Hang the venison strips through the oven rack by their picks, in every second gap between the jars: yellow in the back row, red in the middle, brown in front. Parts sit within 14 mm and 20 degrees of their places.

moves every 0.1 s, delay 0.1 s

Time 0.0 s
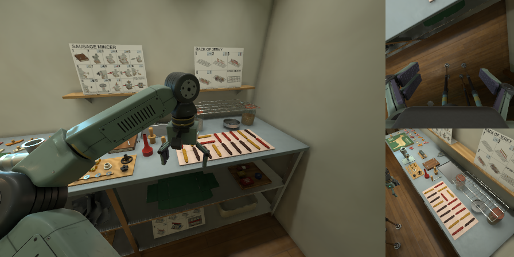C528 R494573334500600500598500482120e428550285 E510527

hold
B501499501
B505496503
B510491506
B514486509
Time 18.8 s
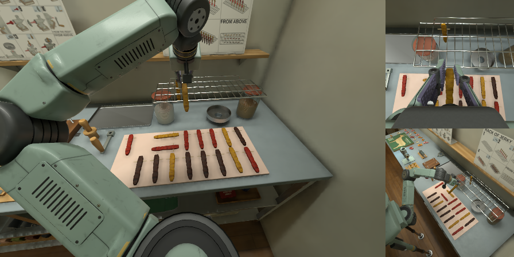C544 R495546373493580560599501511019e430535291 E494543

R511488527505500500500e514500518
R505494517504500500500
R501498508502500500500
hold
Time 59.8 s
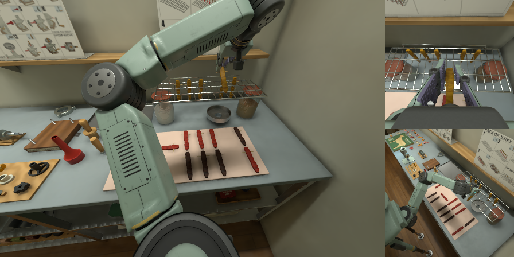C544 R531539392490568573599502512019e460533318 E494543

R497496531519498505500e500517509
R497497530520498504500e499518509
R497499530520498503500e497514506
R497499530520499503500e497510504
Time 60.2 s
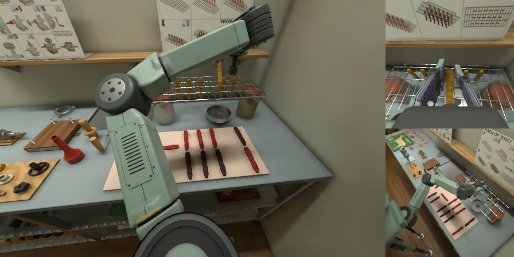C544 R530537405484545588599504516019e460540322 E494543

R496502530520499503500e496512504
R496506529519500503500e497515505
R497514525516500502500e497513504
R498524520512500501500e497511503
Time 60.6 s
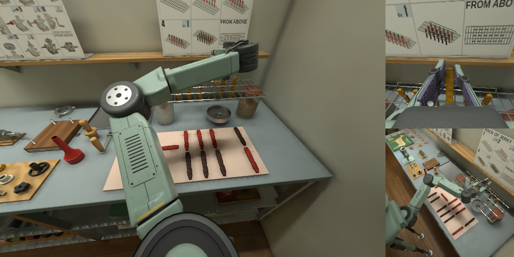C544 R529539418481517597598503519019e459545324 E494543

R499532511501501500500
R500537503489501499500
R500536498482500498500
R500532497481500498500
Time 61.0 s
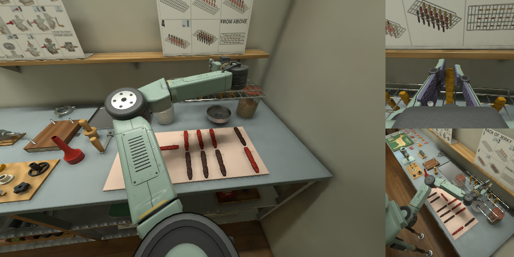C544 R528552424482515597598503518019e458550325 E494543

R500525497483500498500
R500520497486500498500
R500514497490500499500
R500508499494500499500
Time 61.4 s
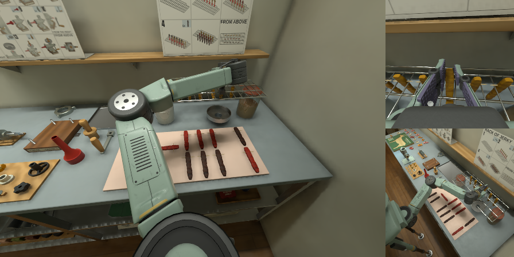C544 R528563422482539590598505517019e459551326 E494543

R500503500
R500502500499500500500
hold
hold
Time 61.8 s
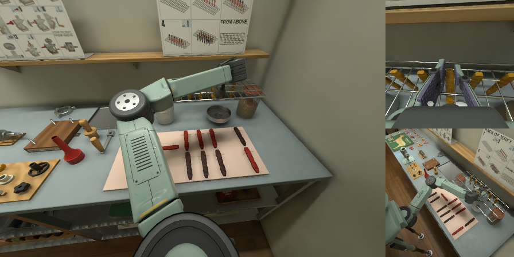C544 R528566422483544588598505517019e459551326 E494543

R500500500500500500518
hold
hold
hold
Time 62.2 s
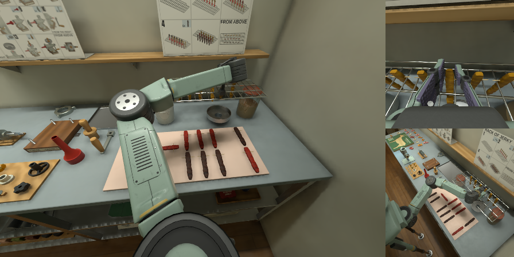C544 R528566422483544588598505517027e459551326 E494543

hold
hold
R500498498499500500500e501502501
R502492488496500499500
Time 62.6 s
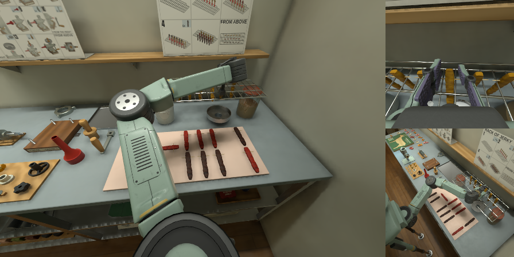C544 R528566422483544588598505517037e459551326 E494543

R505486474493500499500
R509484457489500499500
R512487444486500498500e500485494
R515493438484500498500e503489497
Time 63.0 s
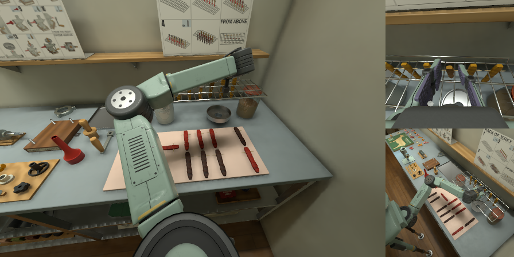C544 R530561411484553583599505516037e459547325 E494543

R517499438483500498500e506491499
R519505438482500497500e509494502
R520510438481501497500e511494503
R523516440480501497500e512488500
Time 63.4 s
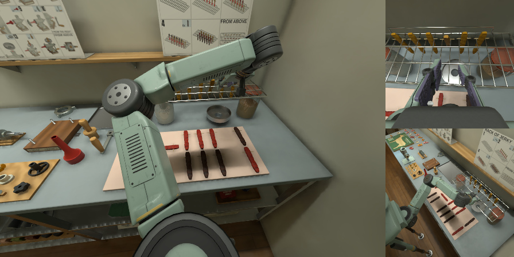C544 R537559384487572568599505514037e461543324 E494543

R525522444479500497500e515493503
R528531448477500496500e515495504
R529539454476501495500e515503508
R527547462476501495500
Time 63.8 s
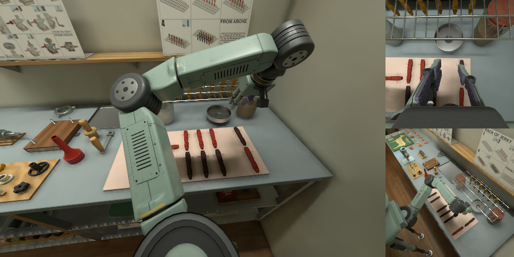C544 R548569359492589544599504511037e466540325 E494543

R525553471477500496500
R521558479479500496500e508523512
R516555486482500496500e503520508
R509542492488500497500
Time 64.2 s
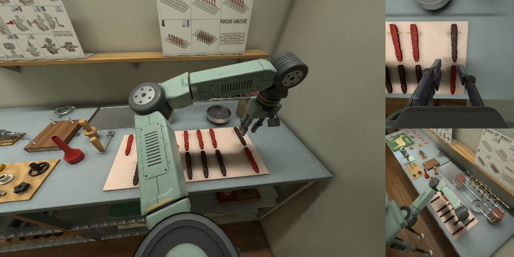C544 R558591346497599513600502510037e472549330 E494543

R505529496492500498500
R502515499
R500504500
R500501500
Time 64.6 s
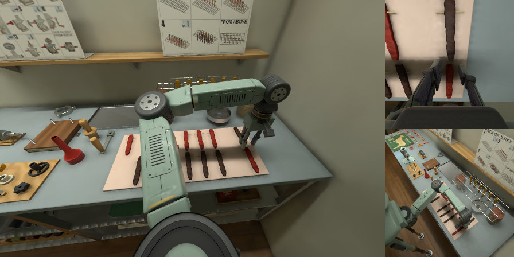C544 R561605344500600500600500510037e472556333 E494543

hold
R500500500499500500500
hold
hold
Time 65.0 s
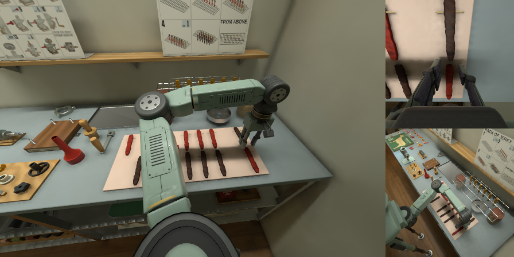C544 R561605344500600500600500510037e472556333 E494543

hold
hold
hold
hold
